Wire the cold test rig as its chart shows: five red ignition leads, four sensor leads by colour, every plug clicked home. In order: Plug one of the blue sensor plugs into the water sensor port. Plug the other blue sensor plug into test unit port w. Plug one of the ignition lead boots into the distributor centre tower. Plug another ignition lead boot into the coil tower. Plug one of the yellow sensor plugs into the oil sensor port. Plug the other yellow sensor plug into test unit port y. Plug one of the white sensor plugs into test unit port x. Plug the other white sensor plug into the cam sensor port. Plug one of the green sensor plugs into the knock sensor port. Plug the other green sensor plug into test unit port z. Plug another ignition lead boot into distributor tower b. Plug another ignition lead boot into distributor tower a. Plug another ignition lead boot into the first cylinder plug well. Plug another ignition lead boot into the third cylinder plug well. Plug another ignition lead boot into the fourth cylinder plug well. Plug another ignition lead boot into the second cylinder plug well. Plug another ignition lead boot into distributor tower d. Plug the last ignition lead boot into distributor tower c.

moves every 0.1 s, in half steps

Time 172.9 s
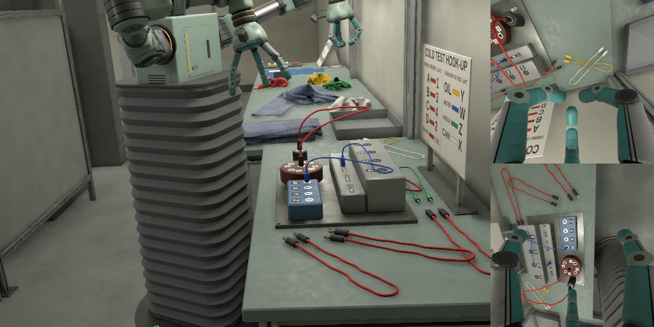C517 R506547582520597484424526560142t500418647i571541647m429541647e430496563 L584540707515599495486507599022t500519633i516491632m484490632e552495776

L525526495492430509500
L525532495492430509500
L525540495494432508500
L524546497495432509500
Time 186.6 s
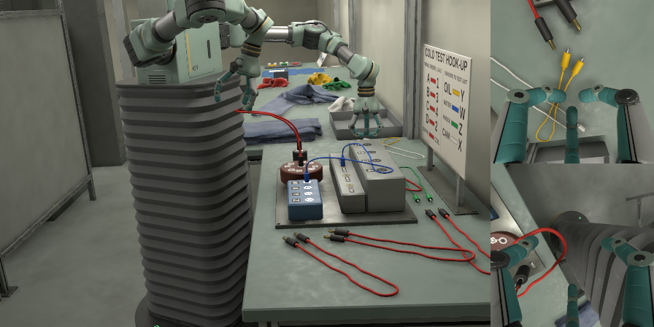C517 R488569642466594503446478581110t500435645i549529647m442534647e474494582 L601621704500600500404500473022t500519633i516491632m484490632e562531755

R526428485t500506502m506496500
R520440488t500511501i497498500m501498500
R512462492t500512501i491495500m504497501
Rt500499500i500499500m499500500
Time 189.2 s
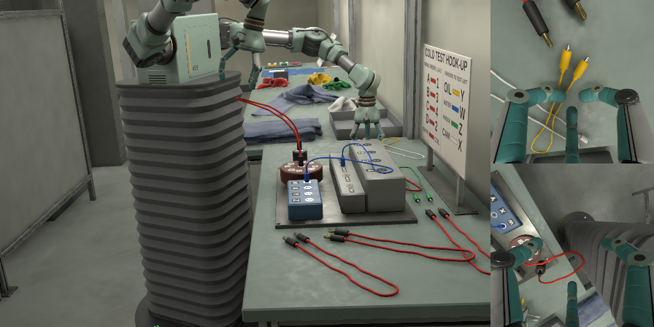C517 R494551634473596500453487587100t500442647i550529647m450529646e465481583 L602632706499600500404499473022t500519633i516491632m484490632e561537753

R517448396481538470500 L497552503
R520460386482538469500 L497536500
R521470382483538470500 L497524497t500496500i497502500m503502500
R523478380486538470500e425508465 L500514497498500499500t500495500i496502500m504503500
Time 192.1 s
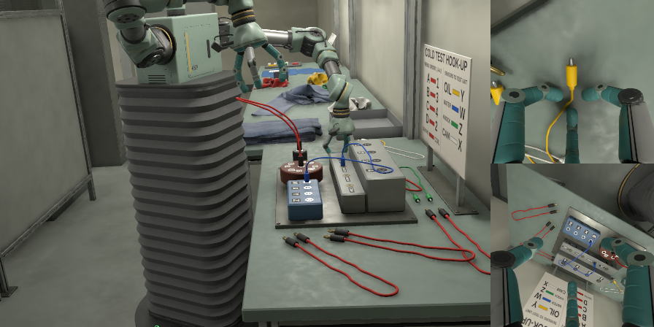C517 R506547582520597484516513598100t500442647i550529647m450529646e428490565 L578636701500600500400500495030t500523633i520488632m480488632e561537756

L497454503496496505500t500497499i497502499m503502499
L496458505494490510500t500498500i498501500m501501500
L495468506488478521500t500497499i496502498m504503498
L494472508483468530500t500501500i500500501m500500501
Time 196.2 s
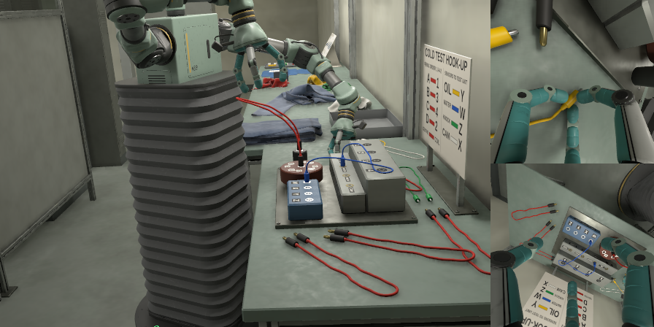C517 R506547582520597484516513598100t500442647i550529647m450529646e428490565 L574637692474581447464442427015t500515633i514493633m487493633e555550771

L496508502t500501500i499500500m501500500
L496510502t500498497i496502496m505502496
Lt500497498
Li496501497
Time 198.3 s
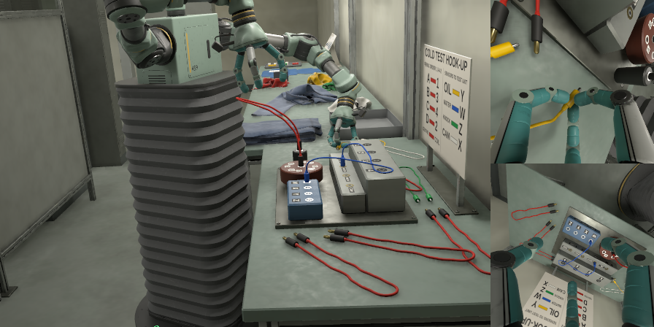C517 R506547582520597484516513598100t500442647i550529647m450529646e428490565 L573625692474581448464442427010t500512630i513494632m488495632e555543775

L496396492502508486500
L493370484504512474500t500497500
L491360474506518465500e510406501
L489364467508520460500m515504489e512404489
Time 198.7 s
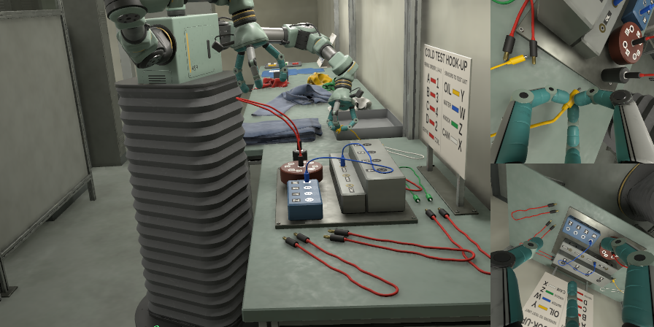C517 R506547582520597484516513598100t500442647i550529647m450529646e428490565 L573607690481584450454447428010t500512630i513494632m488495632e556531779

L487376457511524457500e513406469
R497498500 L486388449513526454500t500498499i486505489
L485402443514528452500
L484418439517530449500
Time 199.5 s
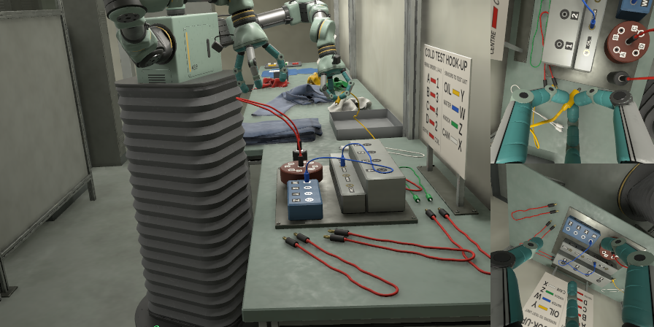C517 R506547582520597484516513598100t500442647i550529647m450529646e428490565 L570579672516593467417495445010t500512630i513494632m488494632e560505759

L481490429527534450500
L481504429531534451500
L483516430533532452500t500499500
L483532430534530453500m516503488
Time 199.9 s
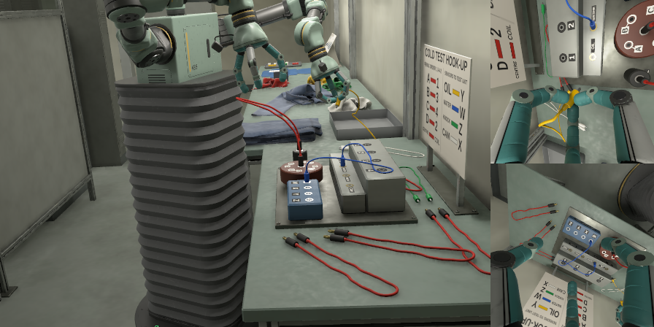C517 R506547582520597484516513598100t500442647i550529647m450529646e428490565 L568579660536591478411526463010t500512631i513494632m488494632e559499738

L485548435536530454500
L484566439536530457500i485504488
L486582446536528460500t500499501
L488598453535526462500e470598380
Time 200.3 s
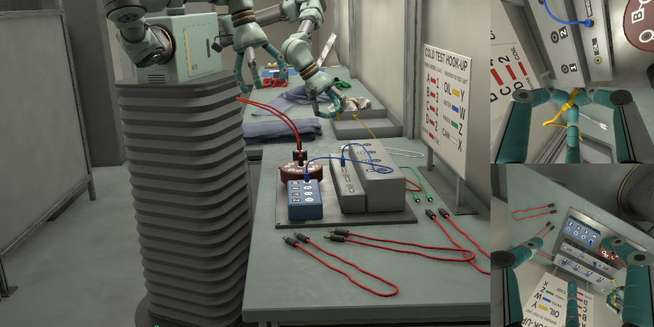C517 R506547581520597484516513598100t500442647i550529647m450529646e428490565 L567589650554583488416553486010t500512631i513494632m488494632e554503714

L490614463533522465500e477642407
Re506506500 L491616477526518472500e487662444
L493600489517510483500t500500501e489644470
L497570497508506491500
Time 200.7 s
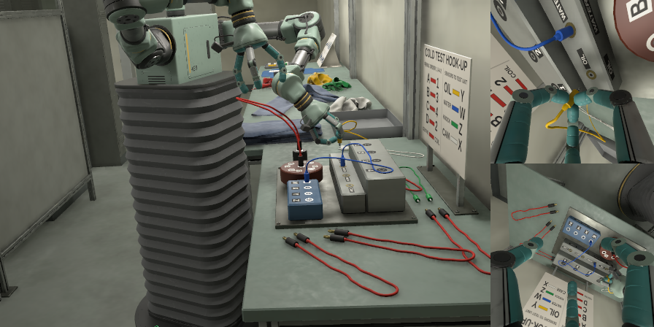C517 R506547581520597484516513598100t500442647i550529647m450529646e429490565 L566607644566575495425566504010t500512631i513494632m488494632e552524702

hold
hold
hold
hold
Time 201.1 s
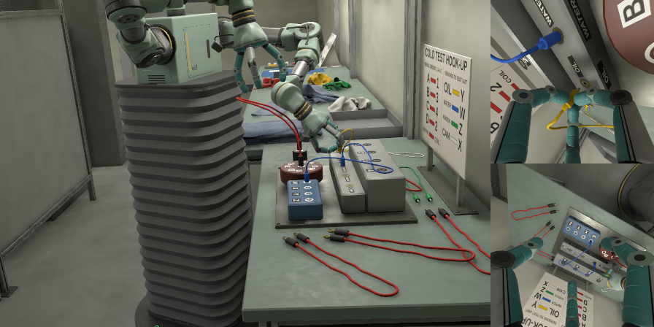C517 R506547582520597484516513598100t500442647i550529647m450529646e428490565 L566612644568574495427568506010t500512631i513494632m488494632e551530701

L497498503500500500500
hold
hold
hold
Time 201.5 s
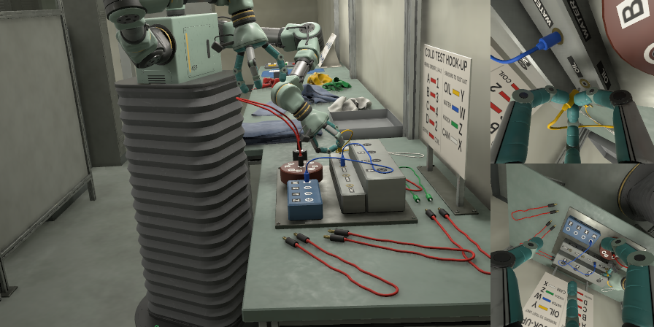C517 R506547581520597484516513598100t500442647i550529647m450529646e429490565 L566612644568574495427568506010t500512631i513494632m488494632e551530701

Lm517502487
hold
L499498502500500503500i484504488
L496504499501500511500
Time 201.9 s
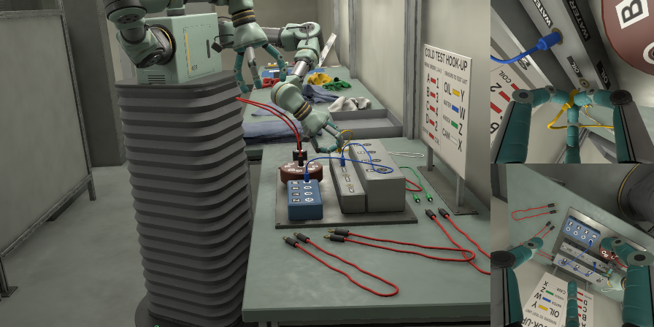C517 R506547582520597484516513598100t500442647i550529647m450529646e429490565 L566612644567574495427568506010t500512631i513494632m488494632e551530701

L493510499501500517500
L496512502500500516500
L500512506
L506508508
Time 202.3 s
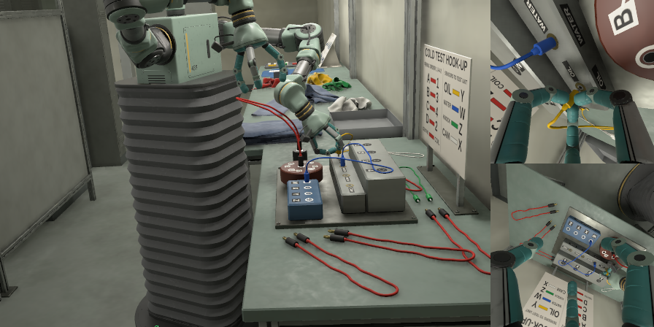C517 R506547582520597484516513598100t500442647i550529647m450529646e429490565 L565614644561579495422562506010t500512631i513494632m488494632e552531703

L506506508
L503504505t500500501
hold
L499502502
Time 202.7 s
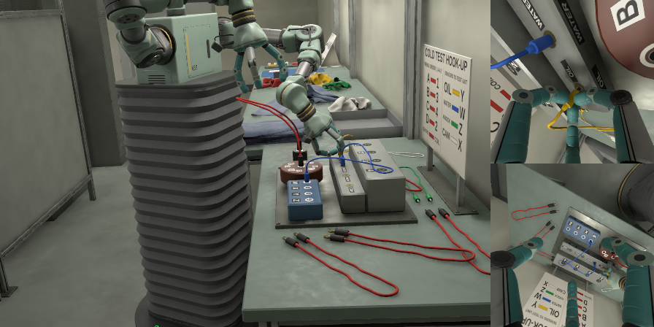C517 R506547582520597484516513598100t500442647i550529647m450529646e428490565 L566615644561579495421561506010t500512631i513494632m488494632e552532704

L497502503502500504500
L497502503502500513500m516503488
L496502502503500524500
L496502502501500533500
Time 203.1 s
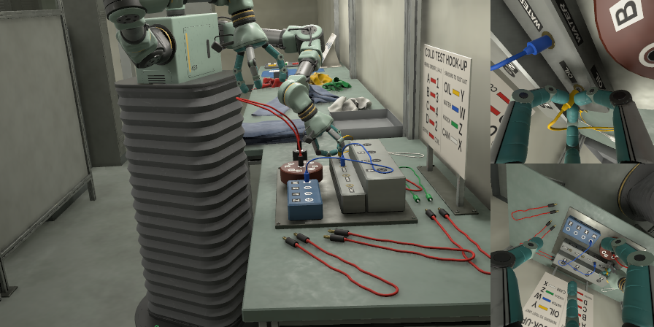C517 R506547582520597484516513598100t500442647i550529647m450529646e428490565 L566616644557582496418557506010t500512632i513494632m488494632e553533705

L495500503501500535500
L492500504502500538500t500495494i488506491m512506491
L492502504503500537500t500495495
L493502502503500537500
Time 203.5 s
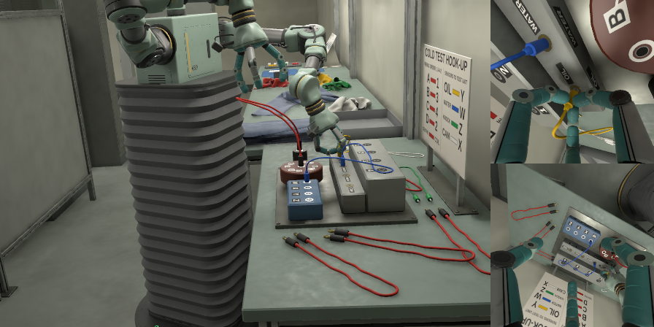C517 R506547582520597484516513598100t500442647i550529647m450529646e428490565 L565616644540592497409540507009t500509629i513494632m488495631e555532709

L496502502501500533500t500498499i488505492
L496502502501500524500
hold
hold
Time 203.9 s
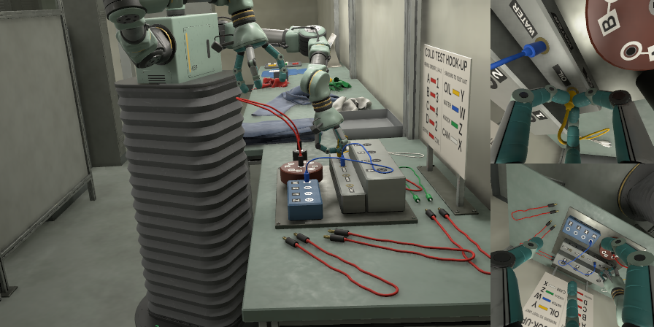C517 R506547582520597484516513598100t500442647i550529647m450529646e428490565 L565616644527596498404528507009t500510629i513495631m488495631e555533711

hold
hold
L497502503501500508500t500499499i492503495m509503495
L499502504501500517500t500499500i498501499m502501499
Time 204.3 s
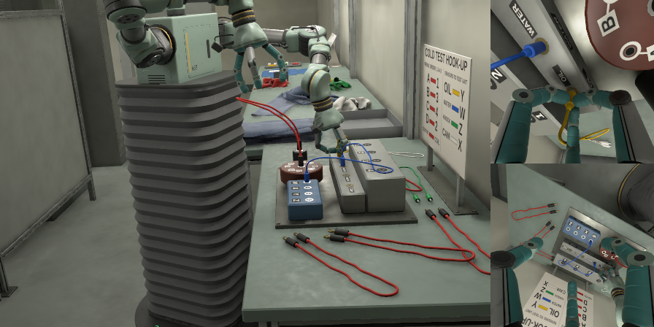C517 R506547582520597484516513598100t500442647i550529647m450529646e428490565 L565616644526596498404526507009t500510629i513495631m488495631e555533711

L503500503502500523500t500501500i501500500m499500500
L509500502502500525500t500503500i502498500m498499500
L513498500501500524500i502498500
L514496502500500521500m499499500
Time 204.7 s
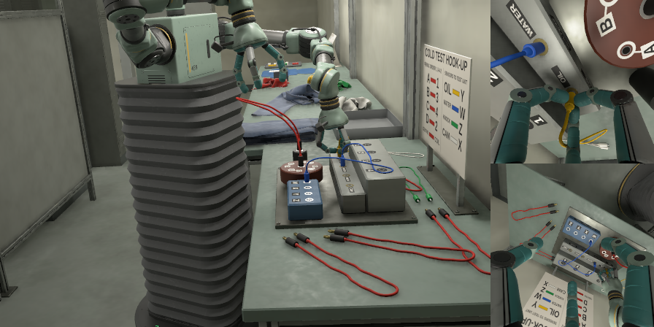C517 R506547581520597484516513598100t500442647i550529647m450529646e428490565 L565617644513599499401513507013t500512629i515494631m486494631e555535712

Lt500501500m499499500
hold
L500496503500500503500
Lt500499503i497500501m504500501
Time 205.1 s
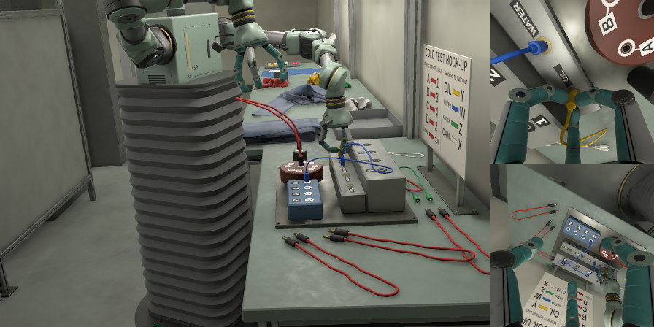C517 R506547582520597484516513598100t500442647i550529647m450529646e428490565 L566616644507600499401507508015t500513629i515493631m485494632e555536712

L497496503i496500501
Lt500498503m504501501
Lt500502501i496502500m499499500
Lt500498498i495503496m506503496
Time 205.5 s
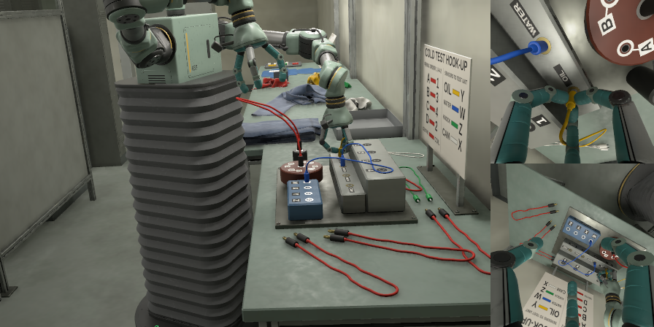C517 R506547582520597484516513598100t500442647i550529647m450529646e428490565 L566616644507600499401507507011t500512633i513493633m487493633e555536712

Lt500489492i485508488m516509488
Lt500486490i482510484m520510484
Lt500487491i483509486m518510485
Lt500485490i481510484m520511483
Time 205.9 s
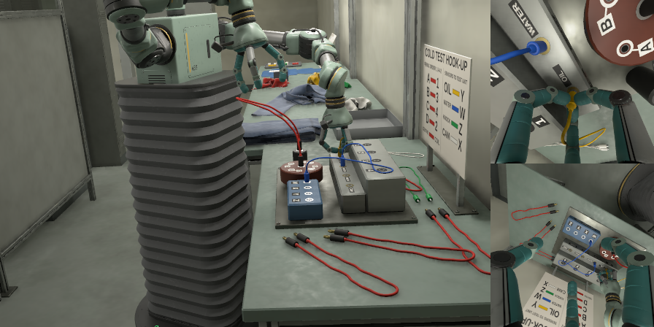C517 R506547582520597484516513598100t500442647i550529647m450529646e428490565 L566616644506600499400506507008t500511632i511494631m488494632e555536712

L500498503t500486490i482510485m519510484
L497498503
L497502503t500484488i480511482m521512481
L495506503t500483486i478512479m523513478
L495512503t500484488i480511482m521512481
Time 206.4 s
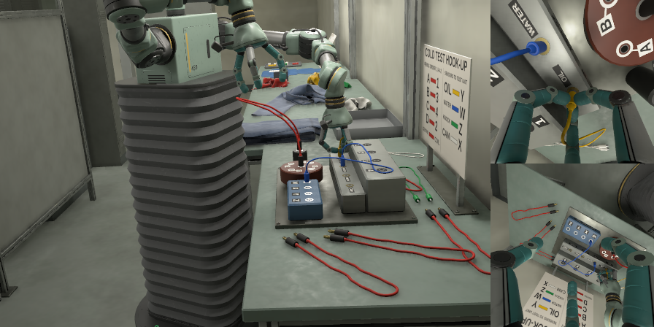C517 R506547582520597484516513598100t500442647i550529647m450529646e428490565 L566616644507600499400507507008t500511632i511494631m488494632e555536712

L496516505t500483487i478512480m523513479
L497520503t500482486i477513478m524514477
L497522503
L497522503
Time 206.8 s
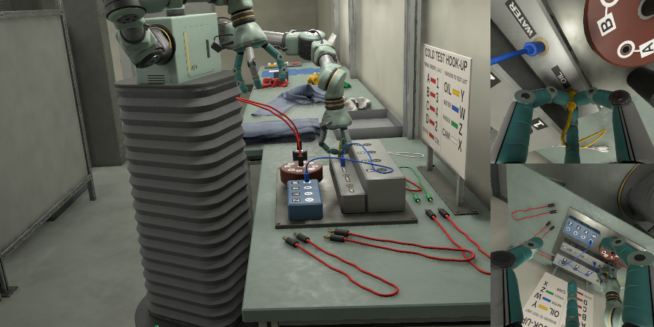C517 R506547582521597484516513598100t500442647i550529647m450529646e429490565 L566618644507600499401507507008t500511632i511494631m488494632e555537712

L497518503
hold
hold
L497510503
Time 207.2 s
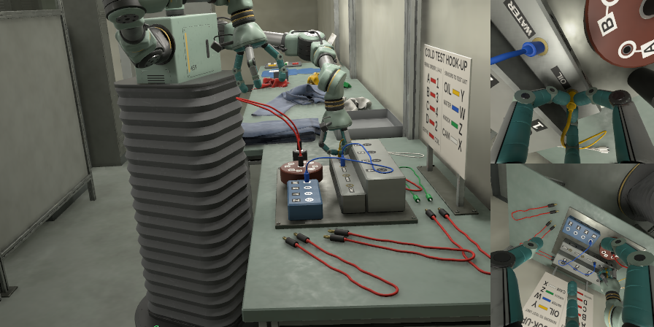C517 R506547582521597484516513598100t500442647i550529647m450529646e429490565 L566618644507600499401507507008t500511631i511494631m488494632e555537711

L497504503
L497500503
L497496503
hold
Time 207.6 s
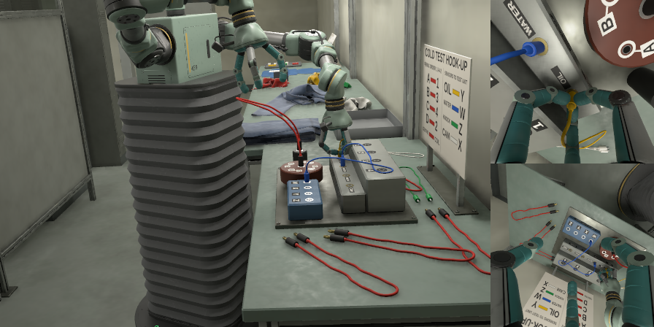C517 R506547581520597484516513598100t500442647i550529647m450529646e429490565 L566618644507600499401507507008t500511632i511494631m488494632e555537712

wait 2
Lt500484488i479512481m522513480
Lt500492493i488507490m513507489
Lt500503499i500500499m501500498
Lt500507501i504497501m496498501
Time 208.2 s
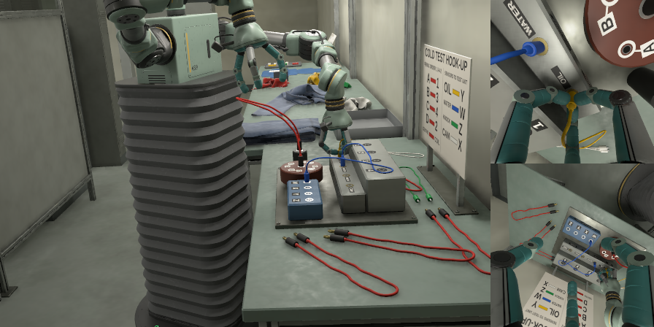C517 R506547582520597484516513598100t500442647i550529647m450529646e428490565 L566618644507600499401507507009t500511631i511494631m488494632e555537712

Lt500507501i505496501m496497501
Lm497497501
Lt500501500
Li500500501m499500500
L499490504t500501500i501500500m499500500
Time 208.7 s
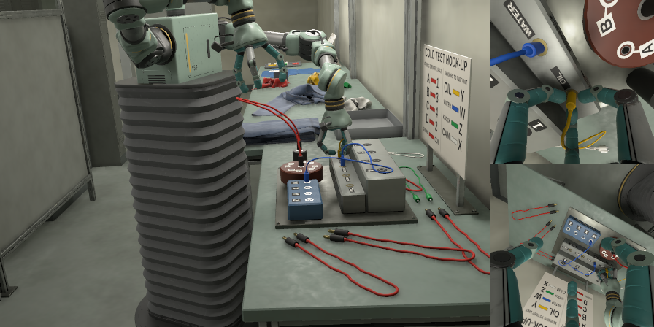C517 R506547581520597484516513598100t500442647i550529647m450529646e428490565 L565618644507600499401507507020t500518632i516491633m484491633e555537712

L497478503
L496456505
L495434503
L493406505
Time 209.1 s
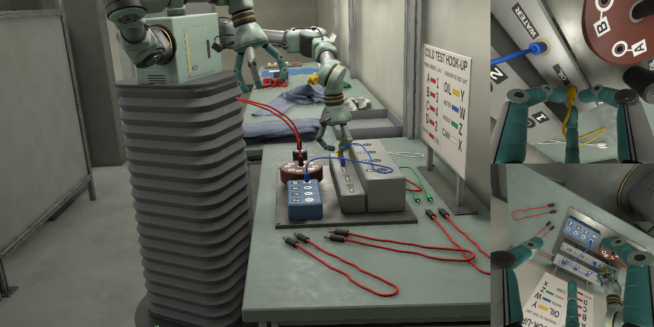C517 R506547582520597484516513598100t500442647i550529647m450529646e428490565 L565613644507600499401507508022t500519632i516491633m484491633e556533712

L495378506501502498500
L498358512501506498500
L500348518500510497500
L504348529500514497500
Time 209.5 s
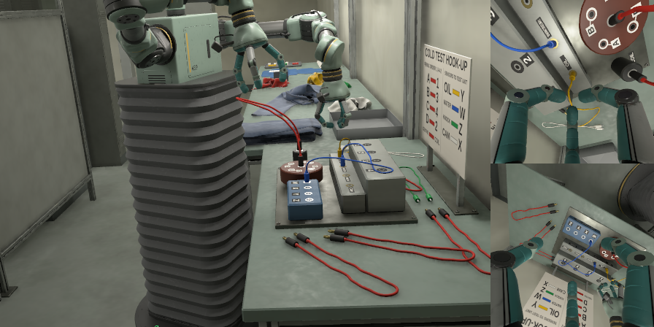C517 R506547582520597484516513598100t500442647i550529647m450529646e428490565 L565592645508600499401508510022t500519632i517491633m484491633e557519715

L505350541500516497500
L506354552501518496500
L507360563501522496500
L510366574501524493500
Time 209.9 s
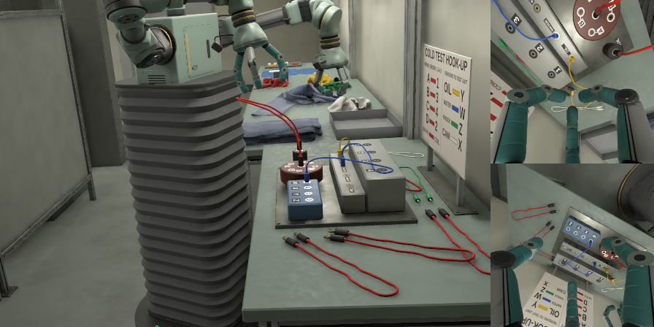C517 R506547582520597484516513598100t500442647i550529647m450529646e428490565 L566569652510599498402510519022t500519632i517491633m484491633e558503724

L511376586501528493500
L514388598501530493500
L516400611502532494500
L518414621502534491500
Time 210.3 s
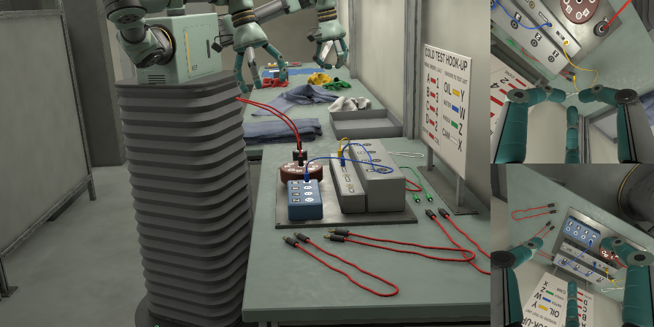C517 R506547582520597484516513598100t500442647i550529647m450529646e428490565 L568550666514599496407514535022t500519632i517491633m484491633e557493740

L519430629503536490500
L518448633503538490500
L518464636505538488500
L520484635505540488500e488536626
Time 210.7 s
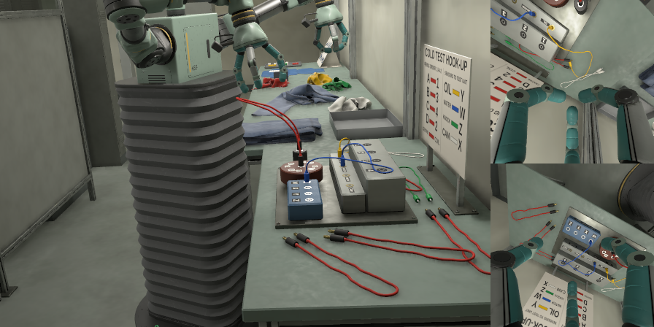C517 R506547582520597484516513598100t500442647i550529647m450529646e428490565 L571541687519598494418519554022t500519632i517491633m484491633e555491761

L521506633506542487500e486554622
L516526614506540490500
L511540583505532491500
L505536549505520494500
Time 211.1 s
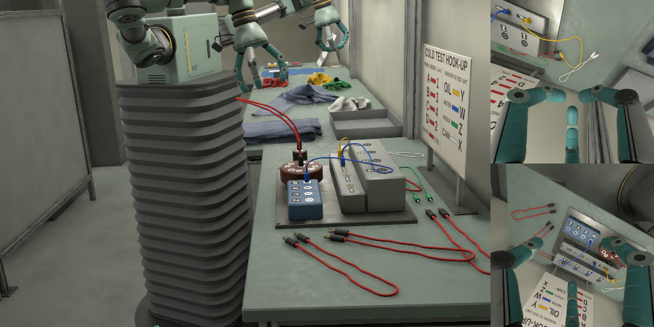C517 R506547582520597484516513598100t500442647i550529647m450529646e428490565 L574542704523597492431522569022t500519632i517491633m484491633e552499779

L502524523503510497500
hold
hold
hold
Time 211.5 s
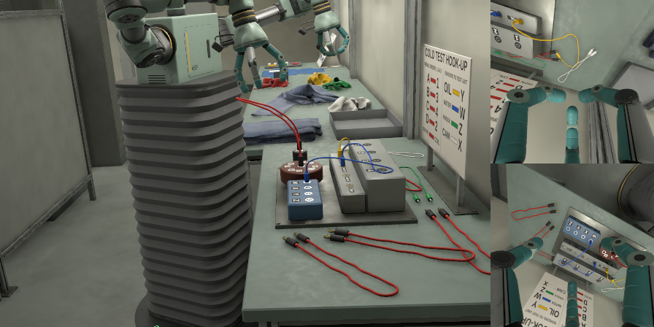C517 R506547582520597484516513598100t500442647i550529647m450529646e428490565 L575547709524597492436522574022t500519632i517491633m484491633e552502782

hold
B500500499
B500500489
B499500472
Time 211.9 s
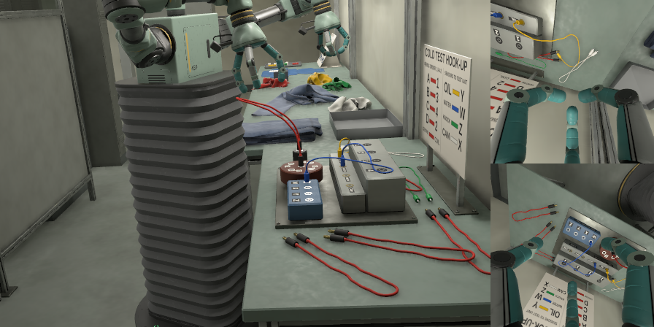C517 R504547581520597483518513597100t500442647i550529647m450529646e427490565 L575547706524597491438522575022t500519632i517491633m484491633e553502781

B499500454
B499500443
B499500441
B498499449
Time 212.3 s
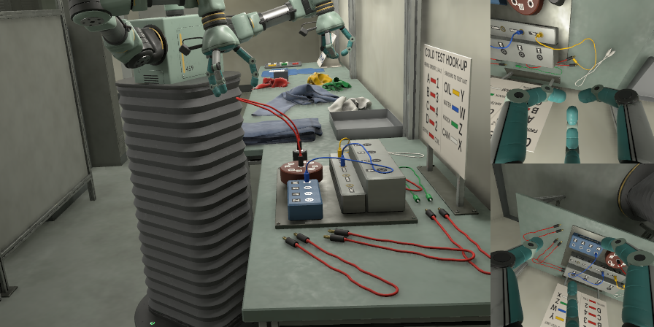C517 R487547573518597481531513594100t500442647i550529647m450529646e407490568 L574547688523597488448522583022t500519632i517491633m484491633e562502764

B499499465
hold
hold
hold
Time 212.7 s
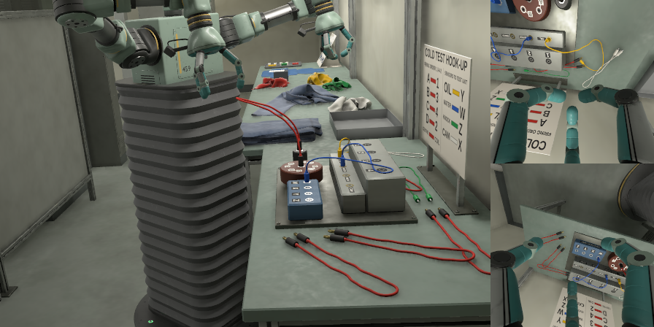C517 R478547570517597480537513592100t500442647i550529647m450529646e399490570 L572547679522597487453522586022t500519632i517491633m484491633e566502756

hold
hold
hold
hold
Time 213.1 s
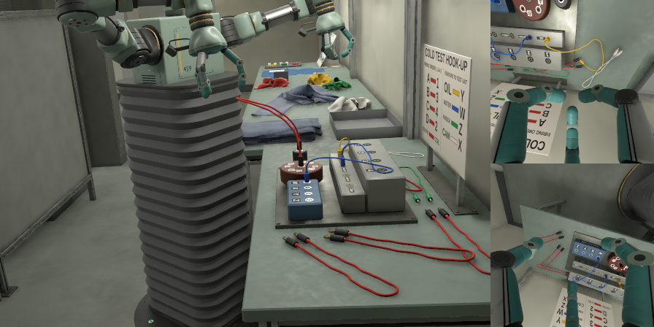C517 R479547570516597480537513592100t500442647i550529647m450529646e399490570 L573547679522597487453522586022t500519632i517491633m484491633e566502756

R497504500e506508500 L497504500e501508496
R499518502e506522500 L499518502e501522496
R500538503e506542500 L500538503e501542496
R499556502e505558497 L499556502e501560496
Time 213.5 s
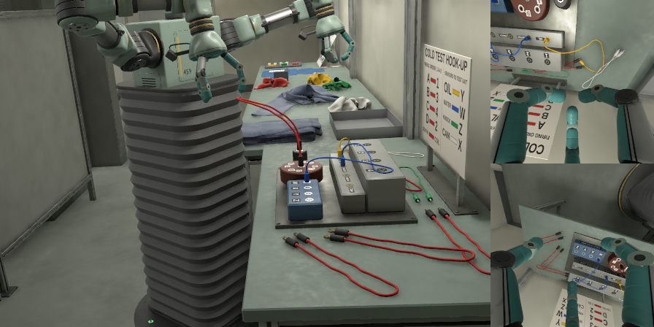C517 R478551570517597480537513592100t500442647i550529647m450529646e399493570 L573551679522597487453522586022t500519632i517491633m484491633e566505756

R499568502e505566497 L499568502e503568497
R499566502e505566497 L499566502e503568497
R497560503e504562498 L497560503e501562496
R497552503e503558500 L497550503e501558496
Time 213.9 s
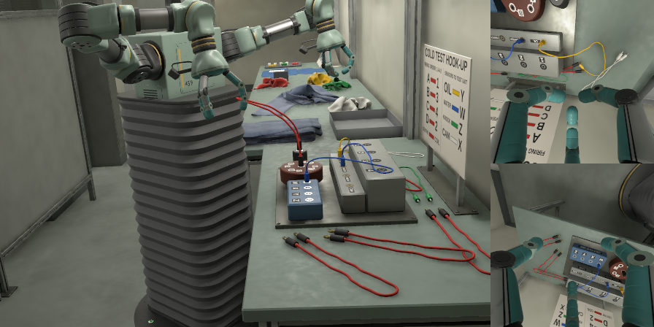C517 R479561570516597480537513592100t500442647i550529647m450529646e399503570 L573561679522597487453522586022t500519632i517491633m484491633e566515756

R496538502e503550503 L497538503e500548494
hold
R499506502
hold
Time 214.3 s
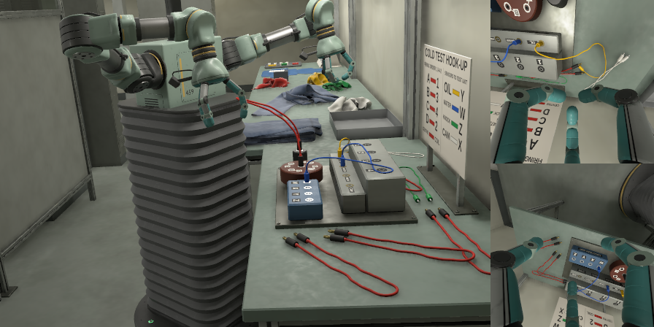C517 R478566570517597480537513592100t500442647i550529647m450529646e399509570 L573565680522597487453522586022t500519632i517491633m484491633e565521756

hold
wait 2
L499496502t500501500
L507482504502500501500t500502500i502499500m498499500
L522466511502498504500
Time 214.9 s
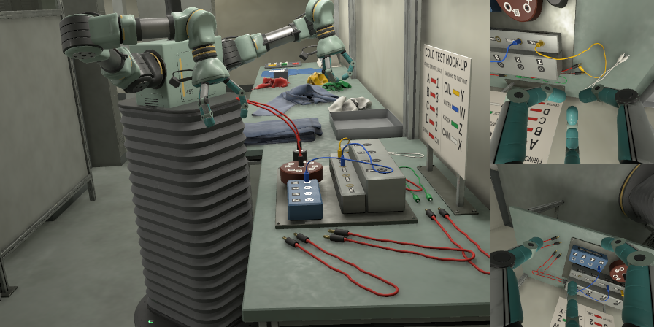C517 R479566570517597480537513592100t500442647i550529647m450529646e399509570 L573565680522597487453522586023t500520632i517490633m483490633e565521756

L557456525504496508500
L591460541505494512500
L619480551507494514500
L629506555507494514500
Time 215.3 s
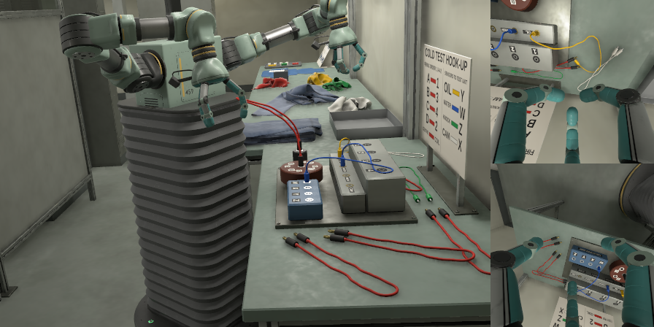C517 R478566570517597480537513592100t500442647i550529647m450529646e399509570 L582560683518598490451518585026t500521632i518490633m482490633e565520758

L629532555507494514500
L625554554508494512500
L616572551507494511500
L606588548506494508500
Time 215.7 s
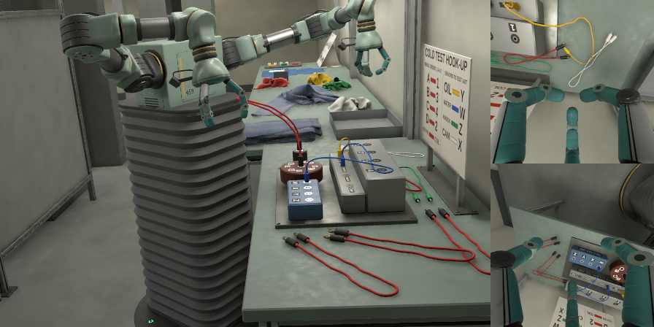C517 R479566570517597480537513592100t500442647i550529647m450529646e399509570 L605566693509599494446509584026t500521632i518490633m482490633e566525756

L594604540506494508500
L582616536505496507500
L569626530505496507500
L559632526505496504500
